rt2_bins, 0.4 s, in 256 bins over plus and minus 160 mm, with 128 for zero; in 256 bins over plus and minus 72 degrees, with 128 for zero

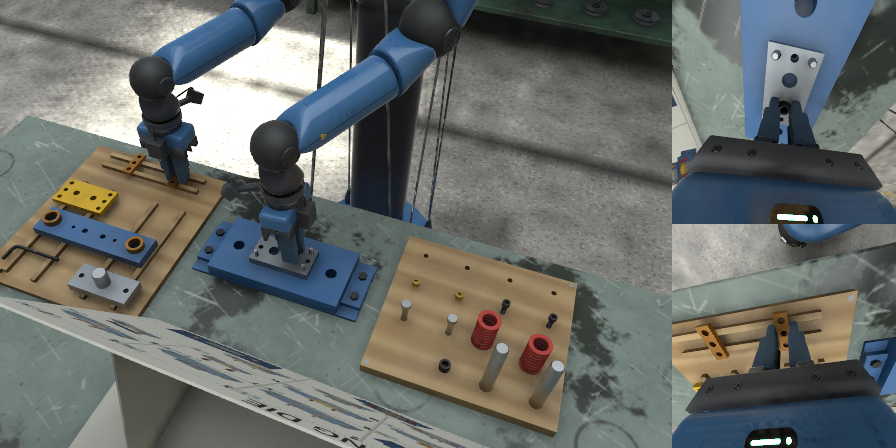R 350 -349 14, 0 0 -100, 13 99 0, 17. L 504 -68 39, 6 9 -99, -99 14 -5, 17. Base. Camera 1111 138 842, -64 -14 -75, -22 98 1

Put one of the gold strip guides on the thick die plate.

0 128 128 128 128 128 128 255 129 128 125 129 132 128 255 128 128 128
